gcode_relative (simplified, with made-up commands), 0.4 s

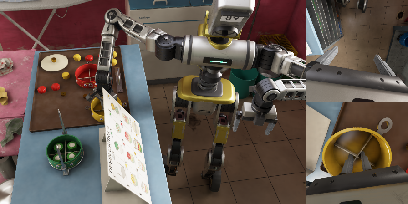R 140 -488 22, 0 0 -100, -50 -87 -1, 24. L 379 137 265, 0 0 -100, 0 100 0, 110. Base. Camera 1161 -170 1189, -68 -6 -73, -12 99 3

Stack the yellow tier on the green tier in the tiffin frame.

T1 G91 G1 X0.9 Y-1.5 Z35.0 A0.0 B0.0 C0.0 S13.7
